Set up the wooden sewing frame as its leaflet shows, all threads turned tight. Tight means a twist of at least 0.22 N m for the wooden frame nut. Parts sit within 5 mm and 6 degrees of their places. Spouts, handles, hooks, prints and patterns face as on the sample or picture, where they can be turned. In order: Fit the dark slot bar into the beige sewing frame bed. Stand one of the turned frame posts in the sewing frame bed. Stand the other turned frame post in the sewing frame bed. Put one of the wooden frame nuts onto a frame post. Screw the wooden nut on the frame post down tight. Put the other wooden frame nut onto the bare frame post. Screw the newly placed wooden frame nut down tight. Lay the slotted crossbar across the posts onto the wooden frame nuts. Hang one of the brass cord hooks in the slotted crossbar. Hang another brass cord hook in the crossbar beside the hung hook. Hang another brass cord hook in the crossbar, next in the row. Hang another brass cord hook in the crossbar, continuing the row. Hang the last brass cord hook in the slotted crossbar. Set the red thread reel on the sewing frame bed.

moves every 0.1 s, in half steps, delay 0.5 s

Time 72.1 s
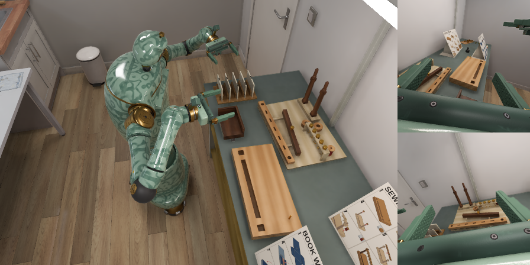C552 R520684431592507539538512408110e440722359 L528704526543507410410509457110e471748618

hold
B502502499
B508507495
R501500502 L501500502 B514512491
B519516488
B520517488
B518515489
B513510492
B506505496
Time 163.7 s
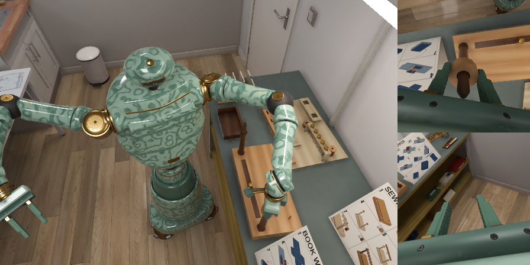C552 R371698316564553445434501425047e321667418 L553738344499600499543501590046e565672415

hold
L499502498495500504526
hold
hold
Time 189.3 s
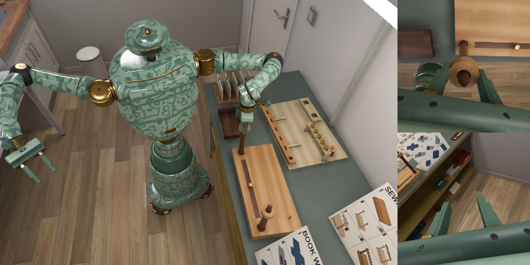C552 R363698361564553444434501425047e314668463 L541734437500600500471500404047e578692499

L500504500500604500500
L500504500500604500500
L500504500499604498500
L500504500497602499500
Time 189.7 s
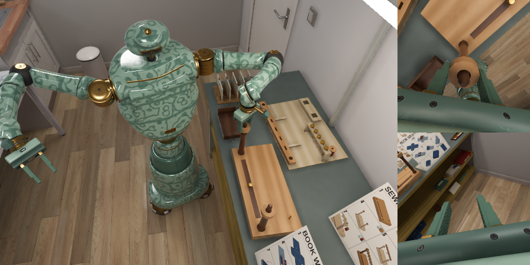C552 R363698361564553444434501425047e314668463 L541734437500600500412500452047e578690500

L502504499497602499500
L502504499499604498500
L502504499499604498500
L502504499497604499500
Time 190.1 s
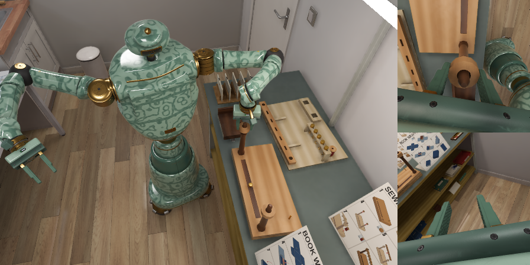C552 R363698361564553444434501425047e314667463 L541734437500600500407500538047e577687500

L502504499497602499500
L502504499497602499500
L501504497497604499500
L501504497497604499500
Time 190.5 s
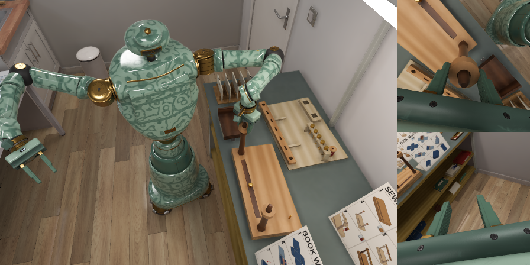C552 R363698361564553444434501425047e314667463 L541734438499600500461499592047e577686500

L501504497497604499500
L502504499497604499500
Re502500499 L502504499498596501500e498490507
L500504500498560501500
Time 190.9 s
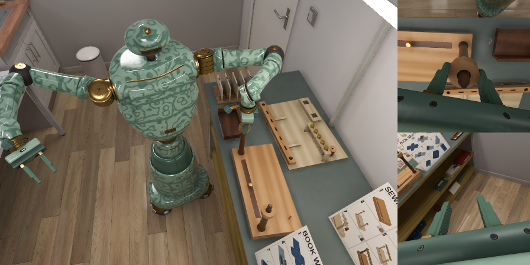C552 R363698361564553444434501425047e314667463 L542734438500600501528499596047e577684500

hold
hold
hold
L500504500498500501517
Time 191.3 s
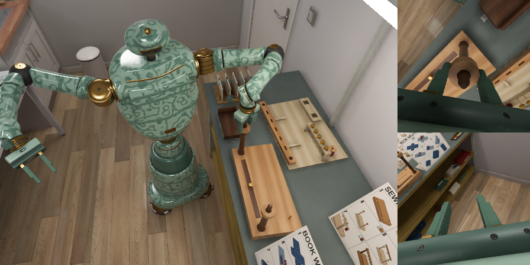C552 R363698361564553444434501425047e314667463 L542735437500600500589500546047e577682501

hold
hold
hold
L500498500501476502500
L500498500501434502500
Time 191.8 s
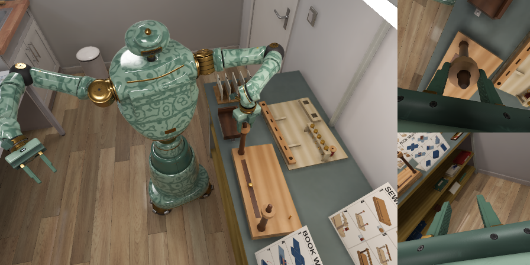C552 R363698361564553444434501425047e314667463 L542735437500600500591500542049e577682501

L500498500500406500500
L500498500500396500500
L499500503501394502500
L499500503499396503500
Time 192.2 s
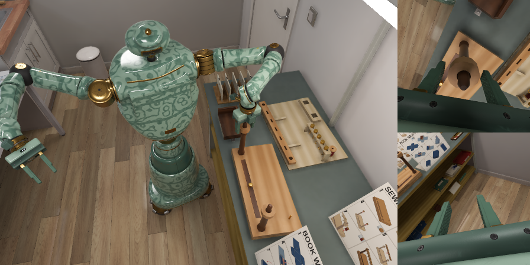C552 R363698361564553444434501425047e314667463 L542735437500600499589500545064e577682501

L500500500498396501500
L500498500500394500500
L498498501501394502500
L498500501501396502500e499500498
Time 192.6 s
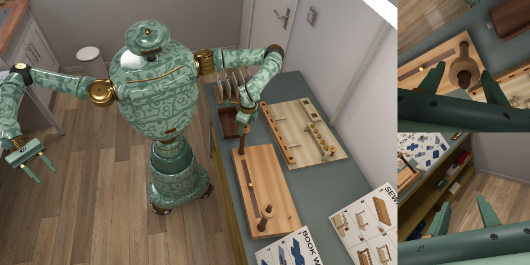C552 R363698361564553444434501425047e314667463 L542735437499600500529500596064e577684501

L501500502500396500500
L501500502500396500500
L501500502501396502500
L500498500501396502500
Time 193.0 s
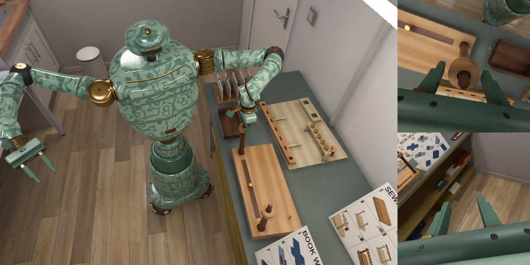C552 R363698361564553444434501425047e314667463 L541735437499600500451500587064e577686501

L498498501500394500500
L498498501500394500500
L499500503500396500500
L500500500500396500500
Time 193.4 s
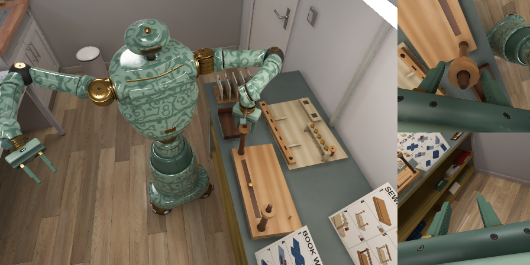C552 R363698361564553444434501425047e314667463 L542735438499600500403499526064e578687500

L500500500500396500500
L501500502499396503500
L501498502499394503500e501506504
L501498502501394502500
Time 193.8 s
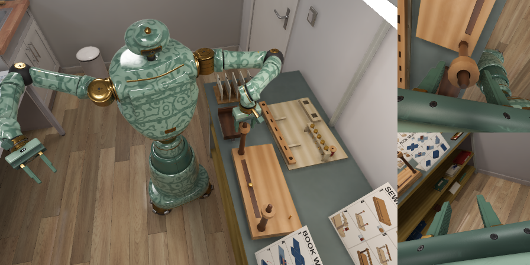C552 R363698361564553444434501425047e314667463 L541735438500600500415500448064e578690500

L498498501500396500500
L498498501500396500500
L498500501501396502500
L500500500501396502500
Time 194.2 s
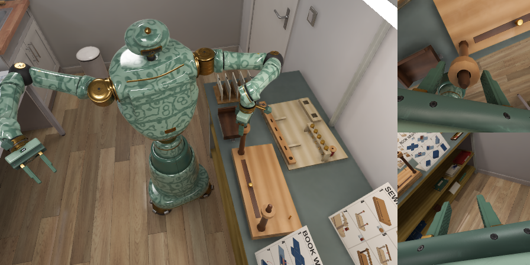C552 R363698361564553444434501425047e314667463 L541735438499600499469499405064e578692500

L501500502501418502500
L501500502500462500500
hold
L500500500500500500500
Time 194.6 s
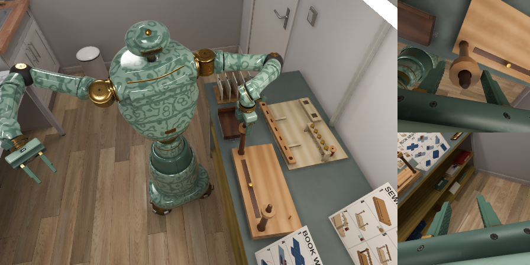C552 R363698361564553444434501425047e314668463 L541734438500600499547499412064e578694499

L500500500500500500474
hold
hold
hold
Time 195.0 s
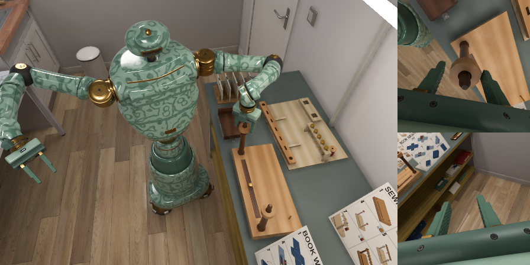C552 R363698361564553444434501425047e314668463 L541734438500600499582500443064e578696499

L500500500500524500490
L500500500500564500500
L500502500500592500500
L500502500500600500500
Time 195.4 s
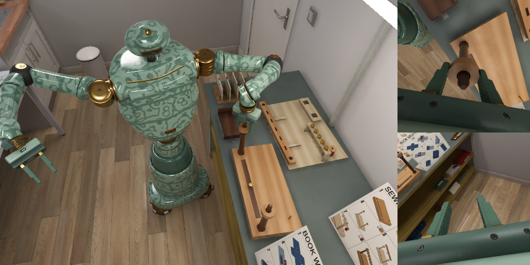C552 R363698361564553444434501425047e314668463 L541734438500600499582500443049e578696499

L498502501500600500500
L498504501500600500500
L498504501500600500500
L500504500500600500500e499484503
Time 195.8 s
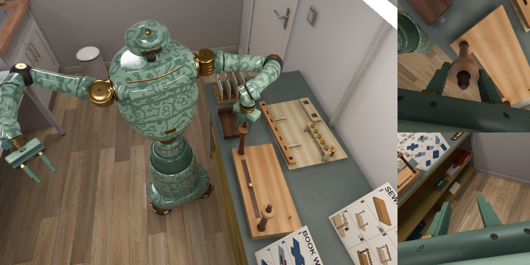C552 R363698361564553444434501425047e314668463 L541735438500600499551500414049e578694499

L500504500500602500500
L501504502500602500500
L501504502500600500500
L500504500500600500500
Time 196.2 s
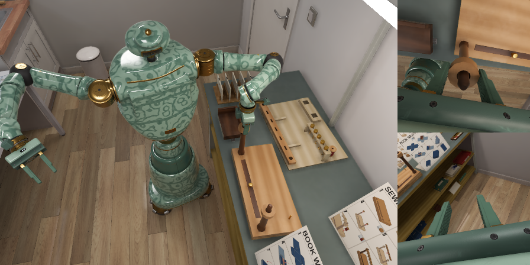C552 R363698361564553444434501425047e314668463 L541735438500600500487500401049e578692499

L498504501500600500500
L498504501500600500500
L500504500500602500500
L500504500500602500500
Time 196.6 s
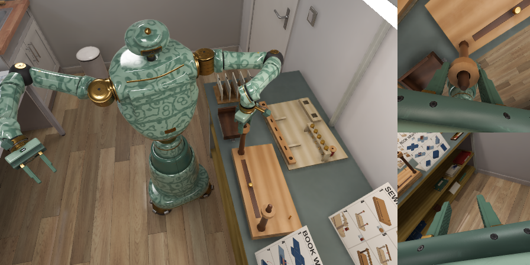C552 R363698361564553444434501425047e314667463 L542735438500600500421500439049e578689500

L500504500500600500500
L500504500500600500500
L500504500500600500500
L500504500500602500500
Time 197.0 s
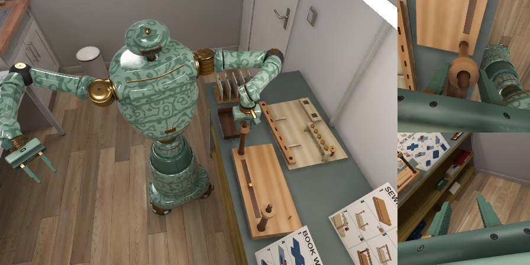C552 R363698361564553444434501425047e314667463 L541735438500600500401500511049e578688500

L500504500500602500500
L500504500500600500500
L500504500500600500500
Re501500502 L500504500500600500500e499488503
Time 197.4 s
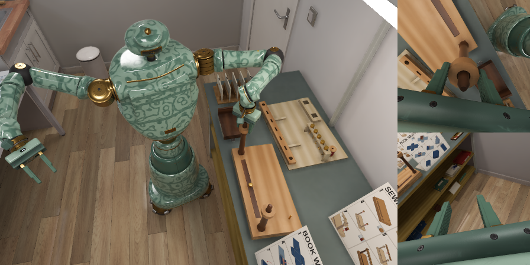C552 R363698361564553444434501425047e314667463 L542735438500600500436500577049e577686500

L500504500500600500500
L500504500500602500500
L500504500500602500500
L500504500500600500500
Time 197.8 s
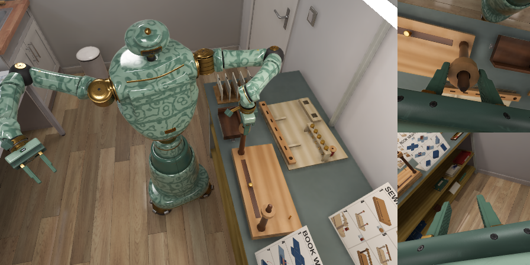C552 R363698361564553444434501425047e314667463 L542736438500600500518500598049e577685501

L500504500500578500500
L498504501500536500500
hold
hold
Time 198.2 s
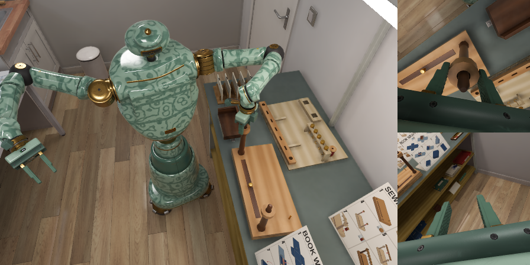C552 R363698361564553444434501425047e314667463 L542736438500600500576500566049e577683501

L500502500
L500502500501500502515
hold
hold
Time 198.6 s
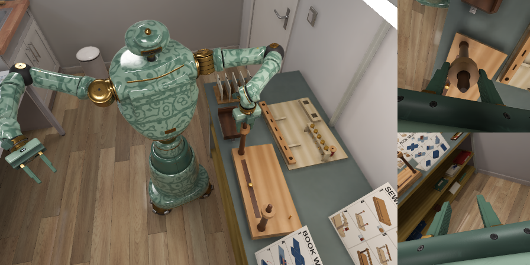C552 R363698361564553444434501425047e314667463 L541736438500600500596500526049e577682501

hold
L501500502500476500500
L500500500500432500500
L500500500500402500500
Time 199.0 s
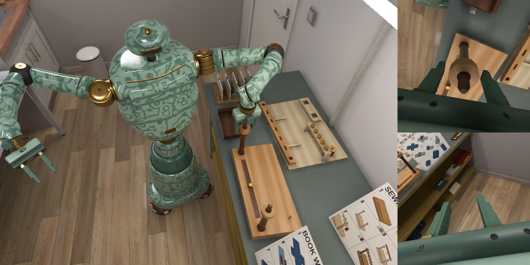C552 R363698361564553444434501425047e314667463 L542736438499600500597501526064e577682501

L500498500500394500500
L500498500498392501500
L499498503499392503500e501502502
L499500503501394502500
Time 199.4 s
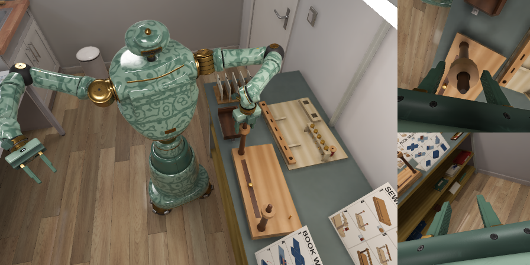C552 R363698361564553444434501425047e314667463 L542736438499600500587500548064e577683501

L500500500500394500500
L500500500500394500500
L500498500501392502500
L500498500499392503500
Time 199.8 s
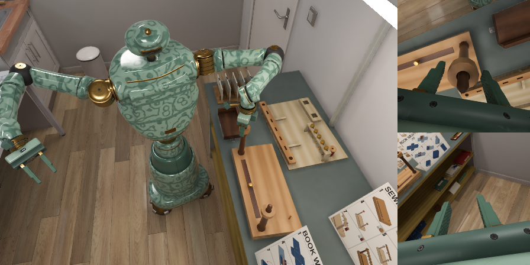C552 R363698361564553444434501425047e314667463 L541736438499600500524501597064e577685501

L500500500498394501500
L501500502500394500500
L498498501501392502500
L498498501501392502500
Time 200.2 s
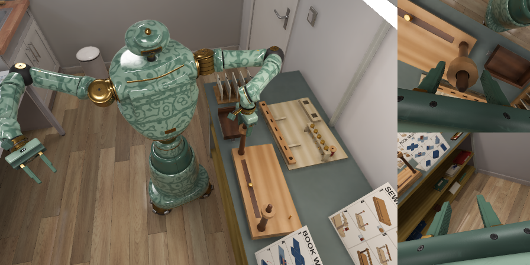C552 R363698361564553444434501425047e314667463 L541736438499600500437500578064e577686501

L501500502500394500500e499502498
L500500500500394500500
L500498500501392502500
L500500500501392502500
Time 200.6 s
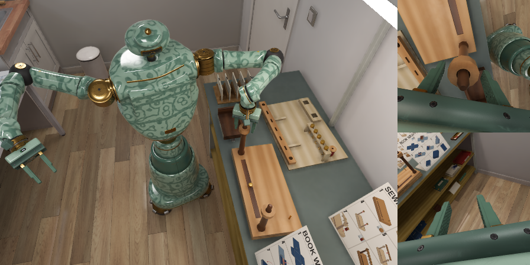C552 R363698361564553444434501425047e314667463 L541736438499600500400499507064e578689501

L501500502500394500500
L500500500500394500500
L498498501501392502500
L500498500501392502500
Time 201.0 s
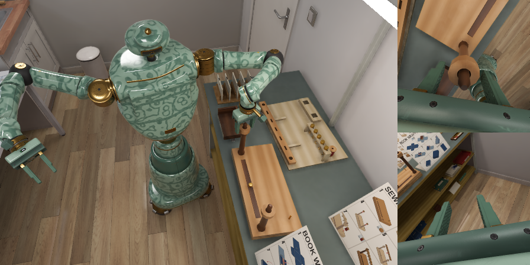C552 R363698361564553444434501425047e314667463 L541736438499600500421499439064e578690500

L501500502500394500500
L501500502500394500500
L498498501501394502500e499506496
L500498500501394502500
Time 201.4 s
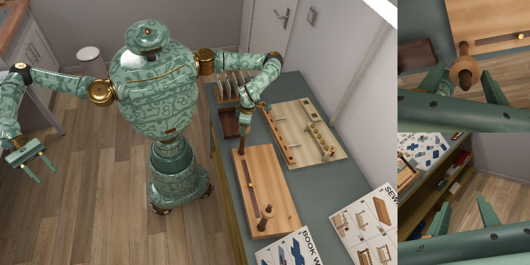C552 R363698361564553444434501425047e314667463 L541736438499600500491499400064e578693500

L500500500500392500500
L500500500500416500500
L500500500500462500500
hold
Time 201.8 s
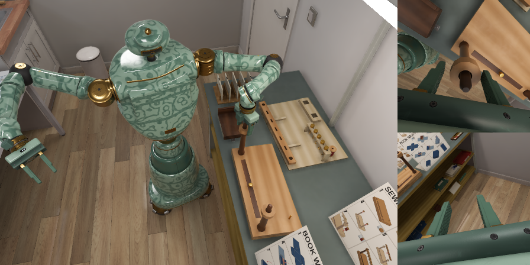C552 R363698361564553444434501425047e314667463 L541736438500600500566500425064e578695499

hold
L499498503498500501474
hold
hold
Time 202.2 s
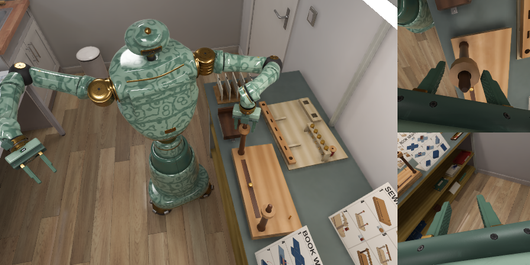C552 R363698361564553444434501425047e314667463 L541736438500600500597500474064e577697499

L500500500
L500500500502524499490
L500502500502564499490
L500502500500592500500
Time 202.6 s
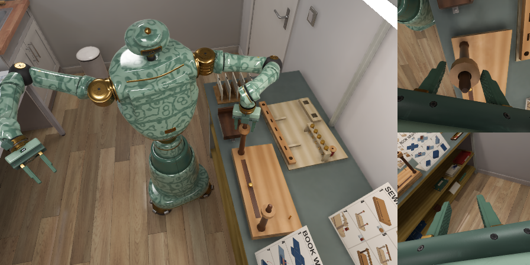C552 R363698361564553444434501425047e314667463 L541736438500600499597500475048e577697499

L500502500500600500500
L500504500499600498500
L500504500499600498500
L500504500498600501500
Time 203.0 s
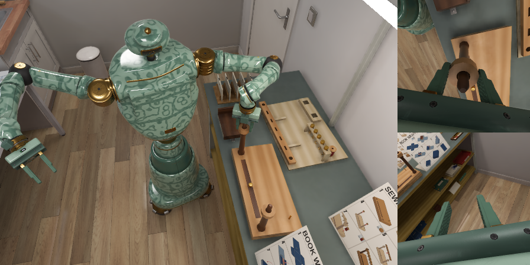C552 R363698361564553444434501425047e314667463 L541736438500600500584500445047e577696499

L500504500498600501500
L500504500497600499500
L500504500497600499500
L502504499498600501500
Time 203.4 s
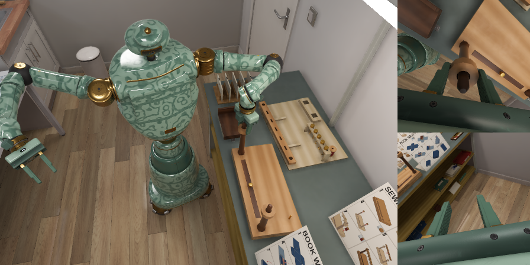C552 R363698361564553444434501425047e314667463 L541736438500600500522500402047e578694499

L502504499498600501500
L500504500498600501500
L500504500498600501500
L499504498498600501500
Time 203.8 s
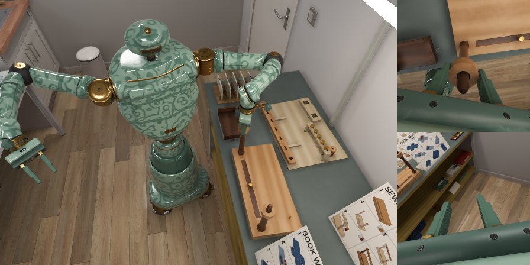C552 R363698361564553444434501425047e314667463 L541736438500600500448500415047e578692499

L497504499498600501500e500486504
Re500508500 L498504501498602501500
L500504500501600502500
L500504500501600502500
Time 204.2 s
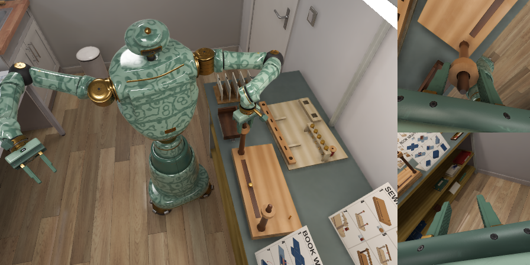C552 R363698361564553444434501425047e314667463 L542736438500600500403500475047e578690500

L500504500500600500500
L499504503500600500500
L501504502500600500500
L500504500500600500500
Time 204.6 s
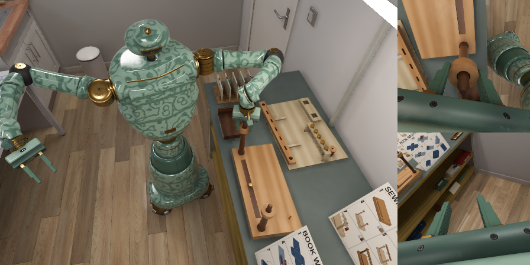C552 R363698361564553444434501425047e314668463 L542736438500600500409500541047e578688500

L500504500500600500500e501486502
L500504500500600500500
L500504500499600498500
L500504500499600498500
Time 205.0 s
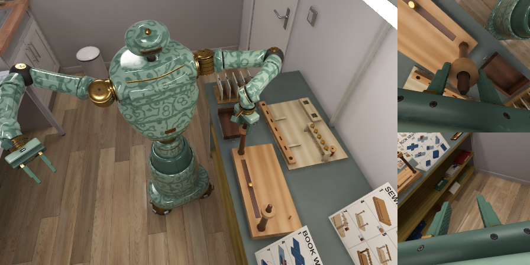C552 R363698361564553444434501425047e314668463 L541737438500600499463500593047e578687501

L502504499500602500500
L502504499500602500500
L502504499497600499500
L500504500498576501500
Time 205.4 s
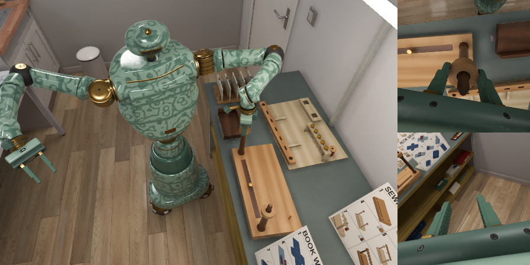C552 R363698361564553444434501425047e314668463 L541737438500600500546500589047e577684501

L500504500500536500500
hold
hold
L500504500500500500518
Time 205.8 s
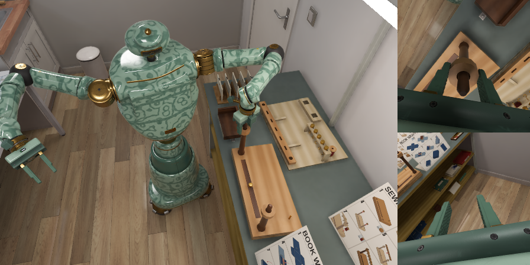C552 R363698361564553444434501425047e314668463 L542737438500600500592500540047e577683501

hold
hold
hold
L501498502500492500500
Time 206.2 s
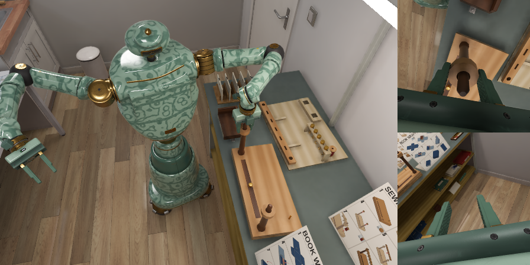C552 R363698361564553444434501425047e314668463 L542737438500600500597500524047e577683501

L501498502500454500500
L500500500500412500500
L500500500498396501500
L500498500499394503500
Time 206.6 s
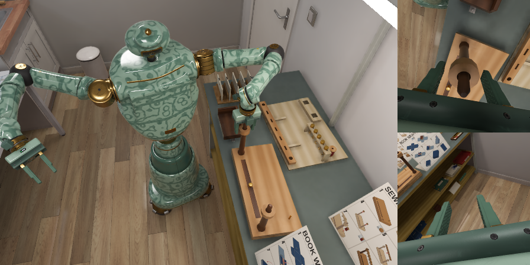C552 R363698361564553444434501425047e314668463 L542738437500600500597500525065e577683501

L500498500501392502500e502502499
L500500500501392502500
L500498500500392500500
L500498500500394500500
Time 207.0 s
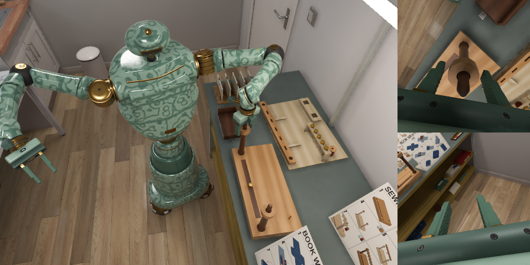C552 R363698361564553444434501425047e314668463 L542738437500600500570500571065e577684501

L498500501498394501500
L500500500499392503500
L501498502501392502500
L501500502501394502500
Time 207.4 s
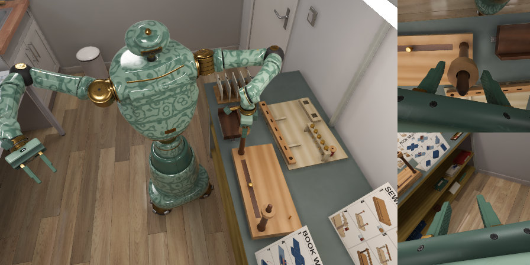C552 R363698361564553444434501425047e314668463 L542737437500600500495500600065e577685501

L500500500500394500500
L500498500500392500500e499500496
L498498501500392500500
L498500501501394502500
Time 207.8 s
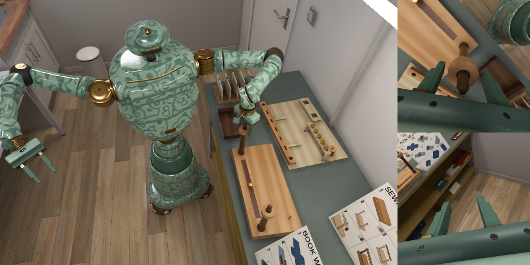C552 R363698361564553444434501425047e314668463 L542737437499600500423500564065e578688501

L500502500501394502500
L502500499500394500500
L500498500500392500500
L498498501500392500500
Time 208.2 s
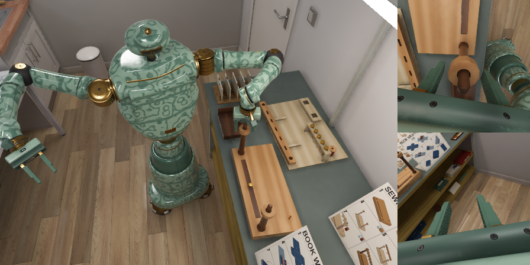C552 R363698361564553444434501425047e314667463 L541737438500600500403500477065e578689500

L500498500500394500500
L500500500501394502500
L500500500499392503500
L501498502500392500500
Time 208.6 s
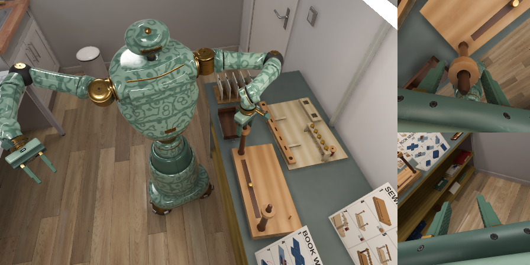C552 R363698361564553444434501425047e314667463 L542737437500600500451500413065e578691500

L501498502500394500500e502506499
L500500500501394502500
L500500500501392502500
L500498500500400500500
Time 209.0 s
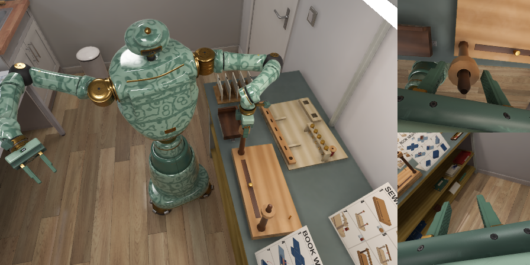C552 R363698361564553444434501425047e314667463 L542737437499600499530500405065e578694499

L499500503500440500500
L498500501500480500500
hold
L500498500500500500473
